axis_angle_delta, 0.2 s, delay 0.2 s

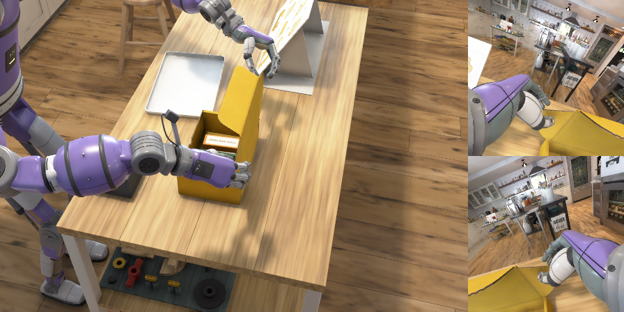R 679 -172 199, 28 74 -62, 94 -35 0, 23, tips 15 28 124, 21 66 125, 4 66 126, -12 67 122. L 670 160 198, 31 -73 -61, -92 -40 0, 24, tips 15 -27 125, 21 -66 125, 4 -66 126, -12 -67 121. Base. Camera 863 -976 1088, -16 67 -72, 97 24 1

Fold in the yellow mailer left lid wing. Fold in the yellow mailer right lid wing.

right position: -0.1 1.2 0.0; rotation: 0.20 -0.49 0.85 0.1; gripper: 2.4; thumb: 0.0 0.0 0.0; index: 0.0 0.0 0.0; middle: -0.1 0.0 0.0; ring: 0.0 0.0 0.0
left position: 0.0 -1.1 0.0; gripper: 2.4; index: 0.0 0.0 0.1; ring: 0.0 -0.1 0.1
base: 0.0 0.0 0.0
